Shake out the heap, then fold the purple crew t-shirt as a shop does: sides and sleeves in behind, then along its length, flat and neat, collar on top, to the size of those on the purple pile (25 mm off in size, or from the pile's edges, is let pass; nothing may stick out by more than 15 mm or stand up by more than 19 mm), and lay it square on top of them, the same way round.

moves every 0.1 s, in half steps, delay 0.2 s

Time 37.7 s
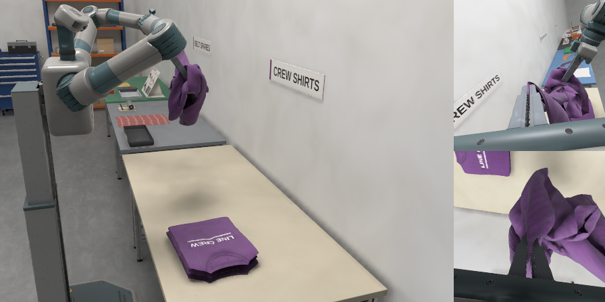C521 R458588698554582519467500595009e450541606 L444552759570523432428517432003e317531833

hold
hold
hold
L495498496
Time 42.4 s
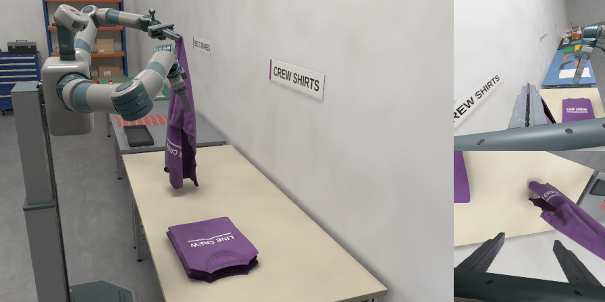C521 R457609674516575564462445574102e430581551 L444552759570523432428517432003e317531833

R493544495532488525500
R494544497532488525500
R495544496532488525500
R495544496532488525500
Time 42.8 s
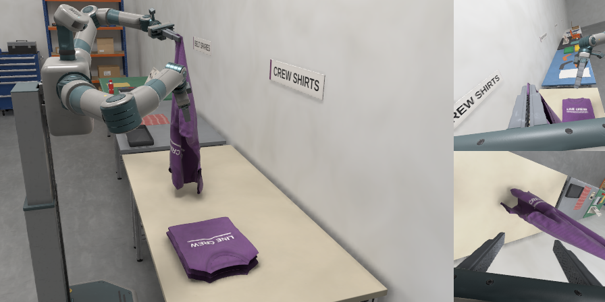C521 R456617674501564577466428561102e423589545 L444552759570523432428517432003e317531833

R494544494532488525500
R494544494531490524500
R495540496529490523500
R495532498524492519500e508540510
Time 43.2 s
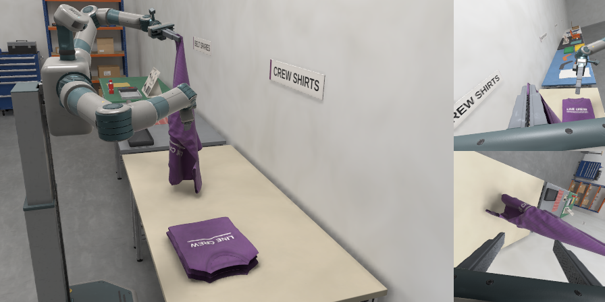C521 R455624673487548587474414544102e419595542 L444552759570523432428517432003e317531833

R496522500517492514500e508550510
R496514500512496509500e503558510
R496510497509496509500e496562505
R496510497508498507500e494560506
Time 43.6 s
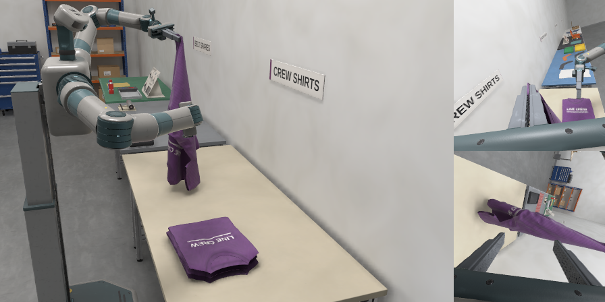C521 R455630673478533592483406529102e419601543 L444552759570523432428517432003e317531833

R496510497510496506500e495558507
R496512497511496508500e494564510
R497518495515494510500e494582517
R497524495518494515500e489604525
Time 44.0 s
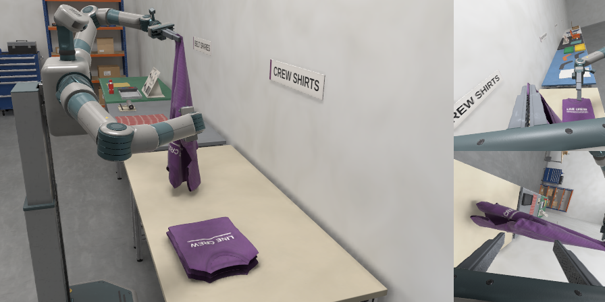C521 R455632672475527593486404524102e418611544 L444552759570523432428517432003e317531833

R497526495519492514500e486610528
R497522495518494515500e485600531
R497516495513496511500e489572525
hold
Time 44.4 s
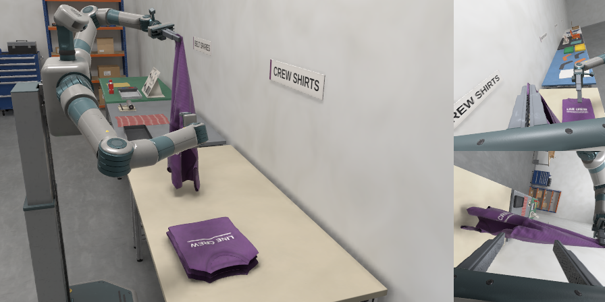C521 R455635672470517594492401515102e416625547 L444552759570523432428517432003e317531833

hold
hold
hold
hold
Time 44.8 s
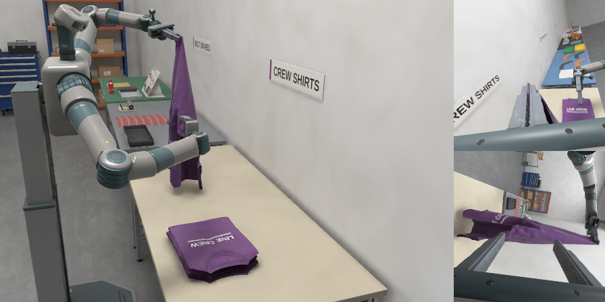C521 R455638671467510594497400509102e414633549 L444552759570523432428517432003e317531833

hold
R497498502
R497498504
hold
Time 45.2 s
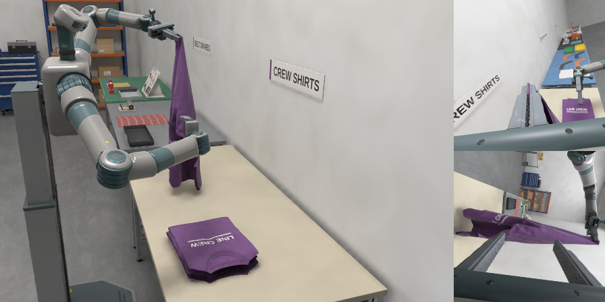C521 R455638671467510594497400509102e415634549 L444552759570523432428517432003e317531833

hold
hold
hold
hold
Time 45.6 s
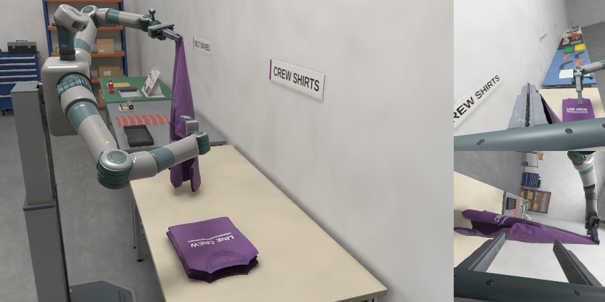C521 R455638672467510594497400509102e415634550 L444552759570523432428517432003e317531833

hold
hold
hold
hold
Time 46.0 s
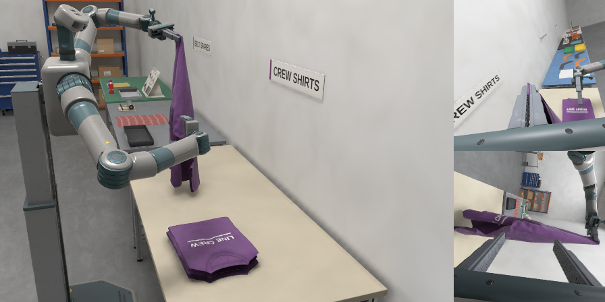C521 R455638672467510594497400509102e415634550 L444552759570523432428517432003e317531833

hold
hold
hold
hold
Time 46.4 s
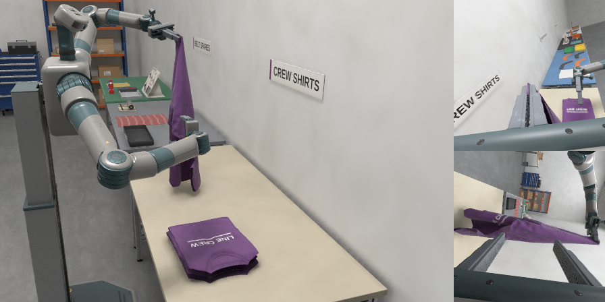C521 R455638672467510594497400509102e415634550 L444552759570523432428517432003e317531833

hold
hold
hold
hold
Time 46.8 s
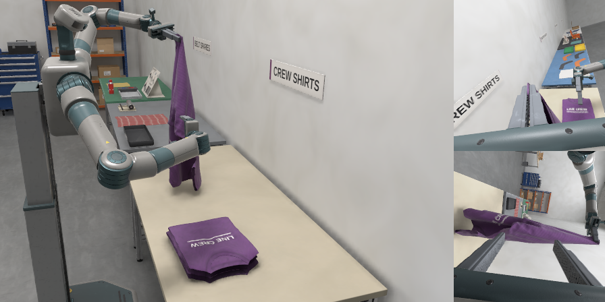C521 R455638672467510594497400509102e415634550 L444552759570523432428517432003e317531833

hold
hold
hold
hold
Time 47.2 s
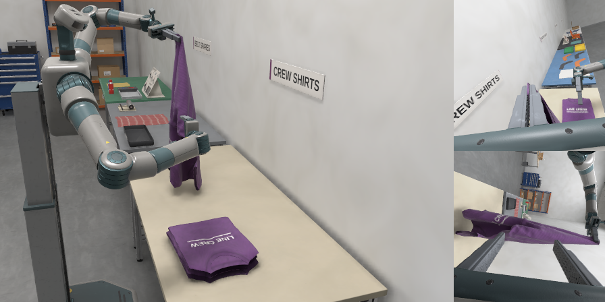C521 R455638672467510594497400509102e415634550 L444552759570523432428517432003e317531833

hold
hold
hold
hold
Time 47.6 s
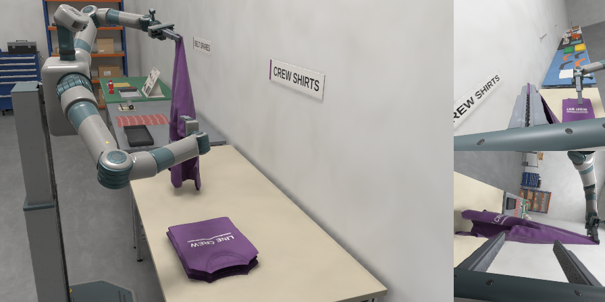C521 R455638672467510594497400509102e415634550 L444552759570523432428517432003e317531833

hold
hold
hold
hold
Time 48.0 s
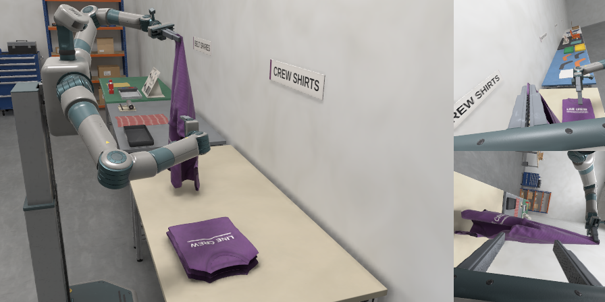C521 R455638672467510594497400509102e415634550 L444552759570523432428517432003e317531833

hold
hold
hold
hold
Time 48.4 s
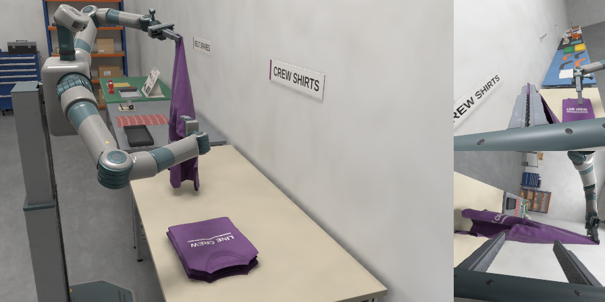C521 R455638672467510594497400509102e415634550 L444552759570523432428517432003e317531833

hold
hold
hold
hold
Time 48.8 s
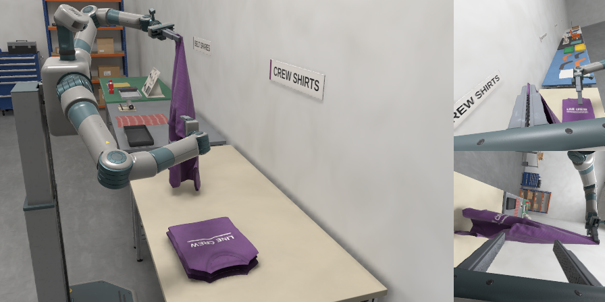C521 R455638672467510594497400509102e415634550 L444552759570523432428517432003e317531833

hold
hold
hold
hold
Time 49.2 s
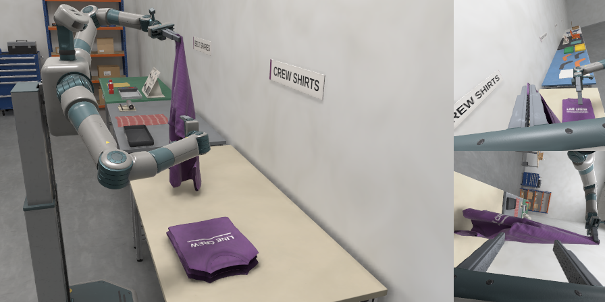C521 R455638672467510594497400509102e415634550 L444552759570523432428517432003e317531833

hold
hold
hold
hold
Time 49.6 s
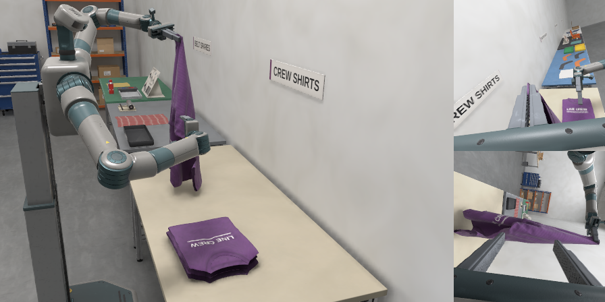C521 R455638672467510594497400509102e415634550 L444552759570523432428517432003e317531833

hold
hold
hold
hold
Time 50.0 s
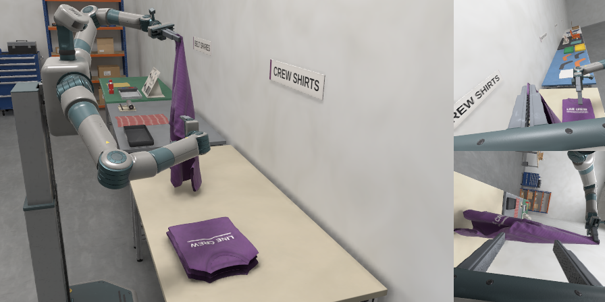C521 R455638672467510594497400509102e415634550 L444552759570523432428517432003e317531833

hold
hold
hold
hold
